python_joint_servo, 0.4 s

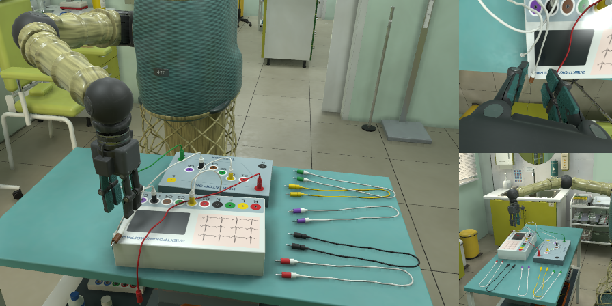R joints 100 -1 77 57 106 85 -117, 880 198 155, 0 0 -100, 12 99 0, 36. Torso joints 586. Camera 1505 591 664, -85 -22 -48, -26 97 2
arm.servo_j([1.751, -0.014, 1.347, 0.996, 1.844, 1.485, -2.040])
arm.gripper.move(0.036)
torso.move(0.586)

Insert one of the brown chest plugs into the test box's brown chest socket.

arm.servo_j([1.736, -0.014, 1.339, 0.995, 1.837, 1.471, -2.041])
arm.gripper.move(0.024)
